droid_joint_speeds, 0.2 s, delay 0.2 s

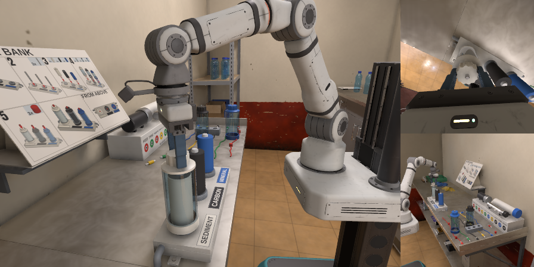R joints -39 31 75 0 75 -166, 527 379 216, -2 -1 -100, 43 -90 0, 49. Torso joints 495. Base. Camera 431 832 413, 9 -95 -30, -100 -9 -3

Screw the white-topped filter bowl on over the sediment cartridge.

[0.00, 0.00, 0.00, 0.01, -0.01, 0.50, 0.65, -0.001, 0.000, 0.000, 0.00]
